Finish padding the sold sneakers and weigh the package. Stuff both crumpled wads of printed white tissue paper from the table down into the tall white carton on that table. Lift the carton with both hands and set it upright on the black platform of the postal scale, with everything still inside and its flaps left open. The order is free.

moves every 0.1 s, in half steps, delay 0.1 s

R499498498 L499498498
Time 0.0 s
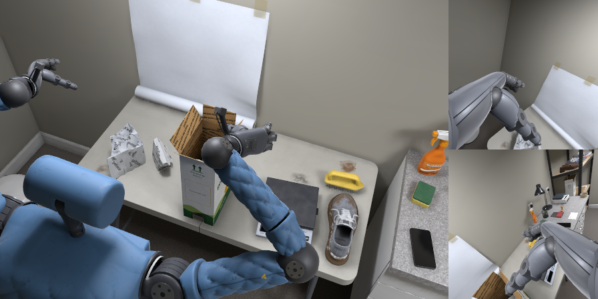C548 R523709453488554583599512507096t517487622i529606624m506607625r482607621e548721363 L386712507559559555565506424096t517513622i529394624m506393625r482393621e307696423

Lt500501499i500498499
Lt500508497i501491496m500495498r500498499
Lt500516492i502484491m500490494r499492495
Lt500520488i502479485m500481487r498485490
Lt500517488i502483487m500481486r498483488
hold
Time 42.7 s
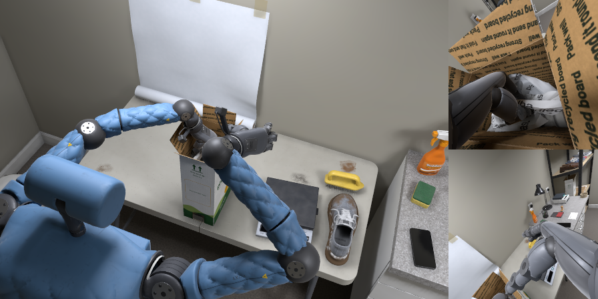C548 R523709453488554583599512507096t517487622i529606624m506607625r482607621e548720363 L491796502479598499402479495000t516468624i523453624m506451625r487453621e406743476

hold
hold
R496498500 L495494498i500499500r500499500
R496500500 L493492499t500503500i501490502m500491501r499490502
R498502501 L493492499t500516501i503471504m500474502r498476503e501508502
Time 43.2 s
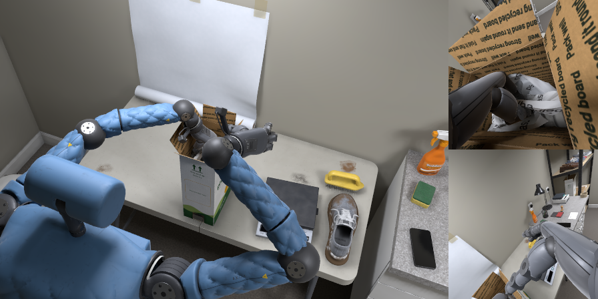C548 R523709453488554583599512507096t517487622i529606624m506607625r482607621e548720363 L491796502479598499402479495000t516468624i523453624m506450625r487450621e405742476

R499504503501498502500 L493492499t501524500i503464502m500465500r497466501e502514504
R500506504 L495492498t501522499i503469499m500471498
R498508505501498502500 L497492497t501518498i502476495m500478496r498482497
R499512507502496504500 L495494498t500514498i502481494m500485497r498482496
R500514506502496504500 L495492498t500512498i502485495m500489498r499484497
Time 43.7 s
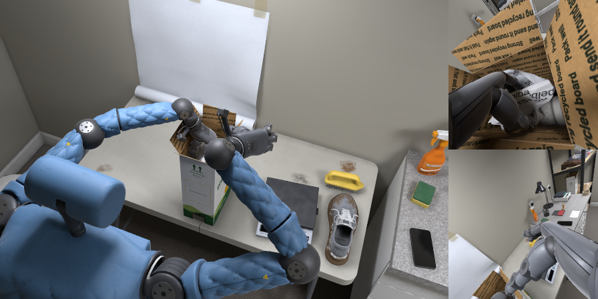C548 R524712455484553583598515510096t517487622i529606624m506607625r482607621e549723363 L490794502479598499402479495062t518490623i527412623m506410623r484413620e404743477

R501516508502496504500 L493486499t500512499m500493500r499487498
R500518511500496504500 L493478499t499512500i501493499m500497501
R499520513500496504500 L495462498t499508501i500501502r500500501
R502524514502494506500 L497444497t499496501i499509503m500504502r501510502
R503528514502494506500 L495426498497498499500t500486499i499513502m500508501r501511502
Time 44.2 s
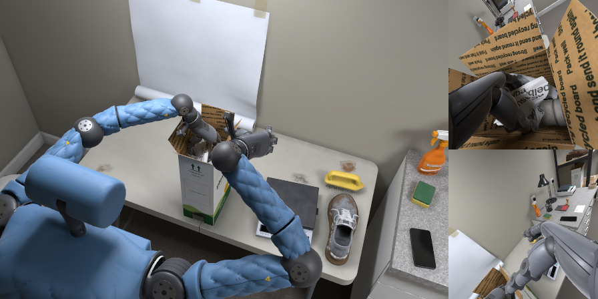C548 R525718459479551583597519514096t517487622i529606624m506607625r482607621e551727362 L490786502479598499402479495065t518491624i527413623m506407624r483409620e405739476

R503530514500494506500 L494412500494496496500t500480498i499515501m500509501r501509501
R502528516500494506500 L492404501491492493500t500487498m500508500r501507500
R502528516502492506500 L491404499486488493500t499513501i501491501m500500501r500497500
R502526514502494506500 L489412500482486492500m500498500
R503526514500494506500 L487422501480484489500
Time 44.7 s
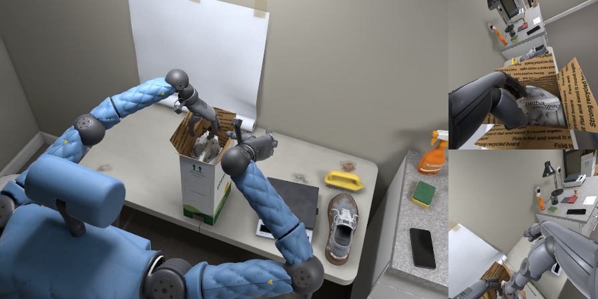C548 R526726463471549582595524520096t517487622i529606623m506607625r482607621e553733361 L489762503485598487402483488055t517487624i527417625m506414625r484415621e410731468

R502526514500494506500 L478434505479482487500
R500526517503494507500 L467442509476480488500
R500526515502494506500 L463458511476480488500
R502520510502494504500 L468476507483484490500e428488551
R501516508502496504500 L468490507485488491500e429480538
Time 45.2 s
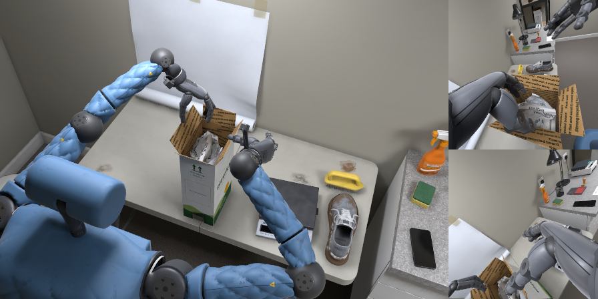C548 R527734468463546581592529526096t517487622i529606623m506607625r482607621e554738360 L483749505500594465404491474064t517493624i527413625m506413624r484413621e402727473

R500514506500498504500 L469494504486490493500e447474517
R503518507500496506500 L463496509484486492500e443466513
R503524514502494506500 L451496513478482488500e428464514
R502530516502492506500 L441498520472478485500e421470513
R501532517501492508500 L441500520472476484500e425476511
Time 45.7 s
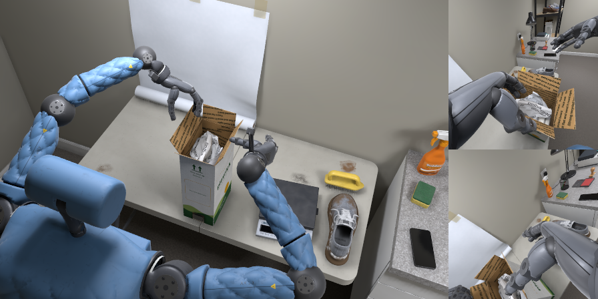C548 R528741472456543579589534531096t517487622i529606623m506607625r482607621e555741359 L472748509517584449409494460064t517493624i527413625m506413624r484413621e383717477

R504532516501492508500 L443498519472476485500e432482508
R506530515501494508500 L444498516472478485500e436490507
R506530515501494508500 L445498514474480485500e439492503
R504532516501492508500 L446500511474478485500e440496505
R504530516503492507500 L452500504473478487500e442496500
